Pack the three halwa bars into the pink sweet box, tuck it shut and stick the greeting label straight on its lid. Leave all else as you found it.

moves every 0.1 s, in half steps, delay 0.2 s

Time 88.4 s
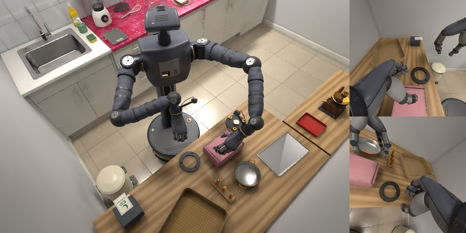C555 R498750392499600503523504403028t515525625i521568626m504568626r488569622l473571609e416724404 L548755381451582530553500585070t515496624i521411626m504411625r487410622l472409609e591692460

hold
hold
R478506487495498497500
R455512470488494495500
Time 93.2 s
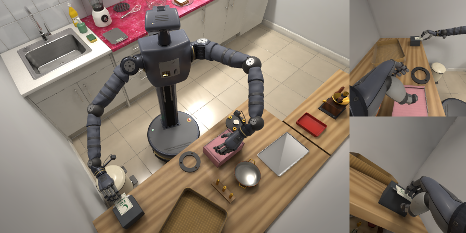C555 R411785320546567441541426447028t515525625i521568626m504568626r488569622l473571609e370743434 L548755381451582530553500585070t515496624i521411626m504411625r487410622l472409609e591693460

R509500487
hold
hold
hold
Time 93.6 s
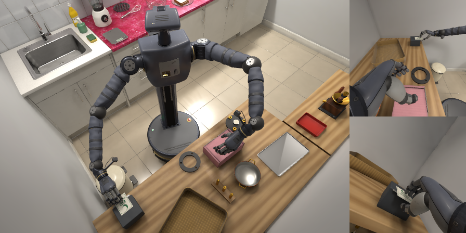C555 R413785317546567441541426447028t515525625i521568626m504568626r488569622l473571609e374744430 L548755381451582530553500585070t515496624i521411626m504411625r487410622l472409609e591693460

R500498500t500506500i500494500m500494500r500494500l500495500
hold
R502500499t500505500i500494500m500494500r500494500l500495500
Rt500505500i500494500m500494500r500494500l500495500
Rt500505500i500494500m500494500r500494500l500495500
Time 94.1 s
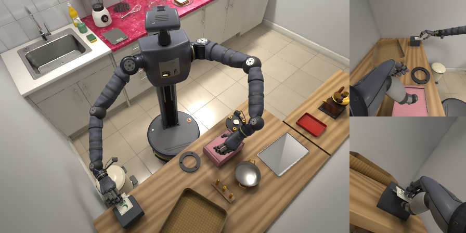C555 R413785317546567441541426447018t515530625i521563626m504563626r488563622l473567609e374744430 L548755381451582530553500585070t515496624i521411626m504411625r487410622l472409609e591693460

Rt500505500i500493500m500494500r500494499l500495500
Rt500505500i500493500m500499499r500494499l500495500
Rt500505500i500498499r500494500l500495500
Rt500506500l500495500
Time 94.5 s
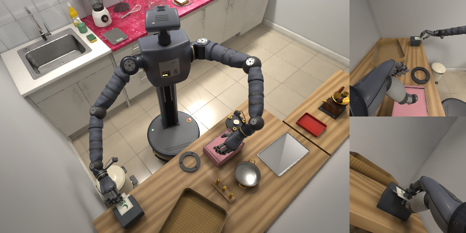C555 R413784317546567441541425447008t515535625i521557626m504558627r488556622l473560609e374744430 L548755381451582530553500585070t515496624i521411626m504411625r487410622l472409609e591693460

Rt500503499i500493498m500499500r500497500l500492500
Rt501507497i500491498m500497499
Rt501508497r501496498
hold
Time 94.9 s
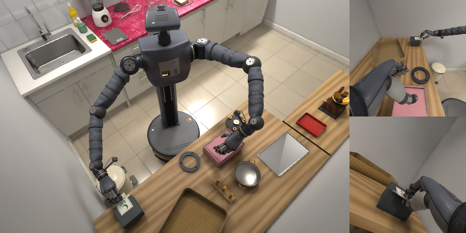C555 R413784317546566441541425448003t515537625i521555626m504557625r487553622l472551610e374744430 L548755381451582530553500585070t515496624i521411626m504411625r487410622l472409609e591693460

R500506500i499493498
Rt500507498i499492498m500499500
R500504500t500508497i499491497
Rt501509497m500498499
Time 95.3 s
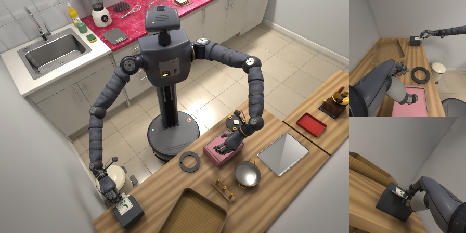C555 R413784317546566441541425448000t515539624i521554626m504555625r488552622l473550609e374744430 L548755381451582530553500585070t515496624i521411626m504411625r487410622l472409609e591693460

R500504500
Rr500496498
R500502500i499491497
hold
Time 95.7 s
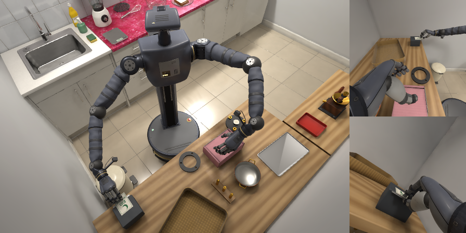C555 R413783317546566441541425448000t515540624i521553626m504555624r488552622l473550609e374744430 L548755381451582530553500585070t515496624i521411626m504411625r487410622l472409609e591693460

hold
R500500500
R500494500
R500484500
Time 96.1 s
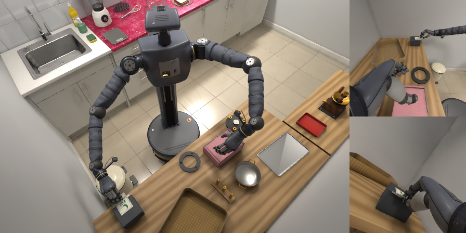C555 R413783317546567441541425448000t515540624i521553626m504554624r487552621l473550609e374743430 L548755381451582530553500585070t515496624i521411626m504411625r487410622l472409609e591693460

R500474500
R499466502
R501460502m500498500r500501501
R506446507 L503500503
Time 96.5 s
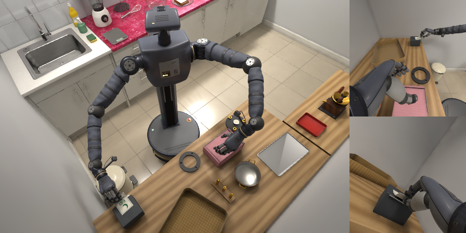C555 R414779317546567441541426447000t515541623i521552626m504555624r488549620l473550609e372742430 L548755381451582530553500585070t515496624i521411626m504411625r487410622l472409609e591693460

R516422514 L510502506497502497500
R537422530 L517502510497506495500
R569450544m501497498r500499500 L522502515496506493500
R592482551501500502500 L525504516496506491500
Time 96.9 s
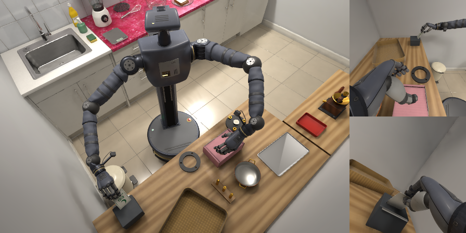C555 R416766319545567441541426447000t515541623i521552626m504554625r488550621l473550609e366736433 L549755382453583530554500584070t515496624i521411626m504411625r487410622l472409609e592692461

R600494550 L526506514494508491500
R602496550498500501500 L526506514494508491500e514504515
R602496550 L526506514496508491500e515508517
R600496550 L525506516496508491500
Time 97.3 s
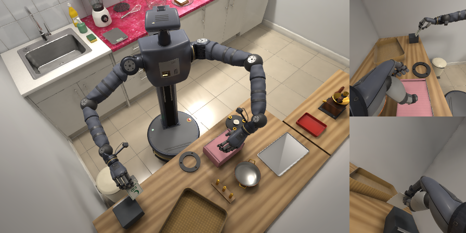C555 R435762330545567441542426447000t515541623i521552626m505554624r488549621l473550609e362735437 L555756385460587529558500581070t515496624i521411626m504411625r487410622l472409609e594691463

R598496551 L527506516496508491500
R600498550500500500500 L524504514494508491500
R600496550 L524504514494508491500
R600496550498500501500 L525506516496508491500
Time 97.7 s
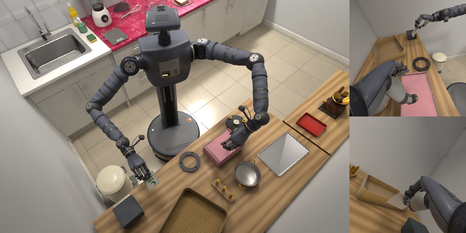C555 R456761341545567441541426447000t515541623i521552626m505554624r488549621l473550609e367744438 L561758388467590528563499578070t515496624i521411626m504411625r487410622l472409609e596692466

R600496552 L525504516496506491500
R600496552501500502500e558540483 L526504514494506491500e513508517
R600496550501500502500e561536482 L526504514494508493500e515512517
R600496550t501507498m500496498e571540486 L525506516496508493500e512506515
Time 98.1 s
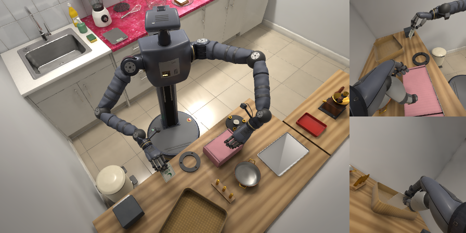C555 R477760351544567440542426448000t515541623i521552626m505554624r488549621l473550609e377754436 L566759391475593526566497575070t515496624i521411626m504411625r487410622l472409609e598691469

R600500550e578542490 L524506514496508491500
R600502552498500501500e583542493 L524506514496508491500
R598502551 L525504516494508491500
R600502550 L527504516494506491500
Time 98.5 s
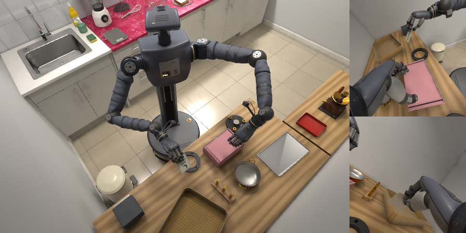C555 R498760362543567440542426448000t515541624i521552626m504553624r488549621l473550609e391763433 L572760394482595523571496571070t515496624i521411626m504411625r487410622l472409609e601692473

R600504550501500502500 L527504516496506491500
R600506552e593524509 L527506516496508491500
R598506551e592520513 L524506514496508491500
R598506551498500501500e593516517 L522506515494508491500
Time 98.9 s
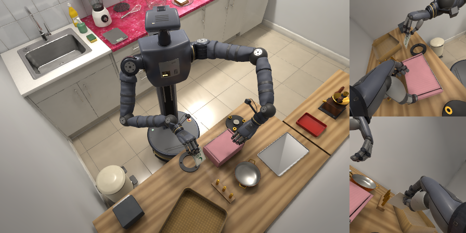C555 R519761373543567439543426448000t515541624i521552626m504553624r488549621l473550609e411771434 L578761397489597520574494567070t515496624i521411626m504411625r487410622l472409609e603692477

R598506551e594512521 L524504514494508491500
R600506550e593506525 L525504516496508491500
R600506552e593498523 L525506516496508491500e511510520
R591506549e577484503 L522506515496506493500e512516522
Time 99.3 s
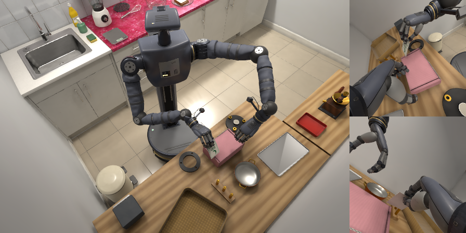C555 R540762384542567439543426449000t515541624i521552626m504553624r488549621l473550609e431774437 L583763400497599517577492563070t515496624i521411626m504411625r487410622l472409609e605692480

R574504539e557470481 L520504511497504495500
R547502523e536470478 L512502507497504497500
R519500510e515484488
R501500502501500502500 L498500501
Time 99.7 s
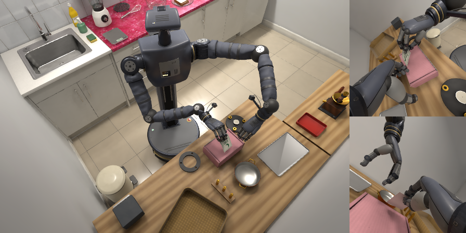C555 R558763393542567439543426449000t515541624i521552626m504553624r488549621l473550609e447771439 L588764403502599514579490560070t515496624i521411626m504411625r487410622l472409609e607694484

R498500501
hold
R500504500503504495500e501502502 L495502497
R497514497507512488500e503500503 L488506493
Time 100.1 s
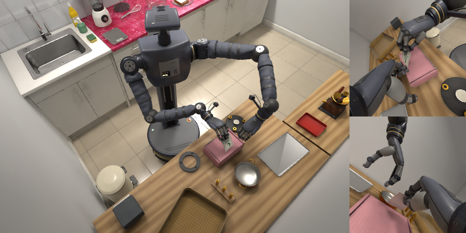C555 R559763394541567439544426449000t515541624i521552626m504553624r488549621l473550609e450769437 L588764403503599513580490560070t515496624i521411626m504411625r487410622l472409609e607694484

R495520497507514488500e504498501 L478510485
R498520499504508493500e500496494 L472514480499500498500
R498518501e497494490 L467516478
R499516498e495494489 L467516478
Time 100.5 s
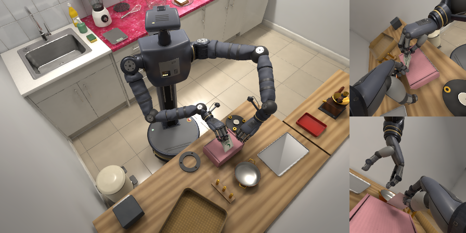C555 R559767394542567438534426443000t515541624i521552626m504553624r488549621l473550609e450769437 L584766400503599513580489560070t515496624i521411626m504411625r487410622l472409609e606694481

R495516505498500499500e491494488 L467516478
R489522515495500497500e484496486 L468522481
R486526518492500494500e480500493 L469524485
R488528516492500492500 L470528489
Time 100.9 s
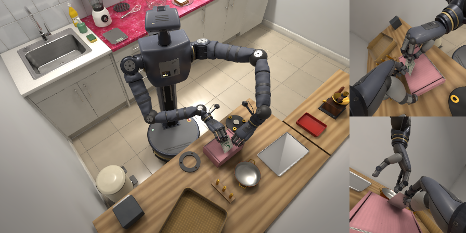C555 R558770394542566438534425443000t515541624i521552626m504553624r488549621l473550609e449768435 L578769396503599513580489560070t515496624i521411626m504411625r487410622l472409609e604695477

R489528513490500492500 L476528494
R491526513488500493500 L481526497
R492524510490500492500 L487524499
R496522507492500494500 L492526502
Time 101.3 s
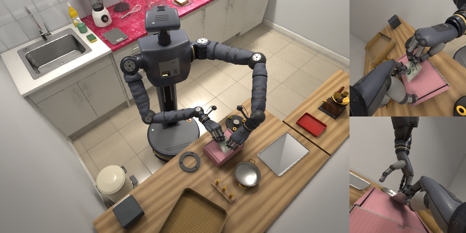C555 R556775397546559433529419449000t515541624i521552626m504553624r488549621l473550609e446769435 L573775394504599513580489560070t515496624i521411626m504411625r487410622l472409609e602697473

R497518505495500495500 L497524503
L499520504
L499514502
hold
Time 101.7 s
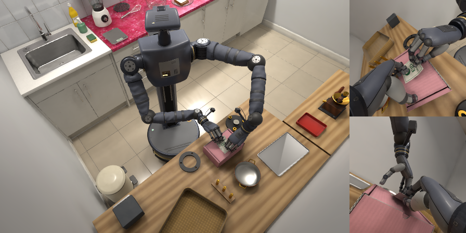C555 R555780399548553430526415453000t515541624i521552626m504553624r488549621l473550609e444771438 L571780394504599513580489560070t515496624i521411626m504411625r487410622l472409609e601699472

L501506502
Lm499498501
hold
Rt501504499i500497499m500498499 Lm499497501
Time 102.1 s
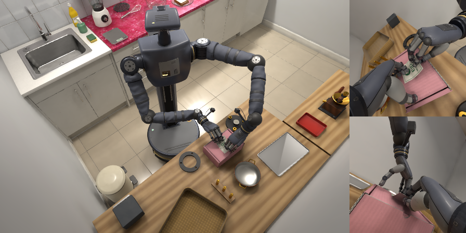C555 R555779399548553430526415453000t515541624i521552626m504553624r488549621l473550609e445771438 L571781394503599512580490560069t515496624i521411626m505412625r487410622l472409609e601700472

Rt500501500i500499500m500499500
Rt500498500i500502500m500502500r500502500l500502500
Rt500497500i500505501m500503500r500503500l500503500 Lm499496501
Rt500496500i500505500m500504500r500505500l500505500
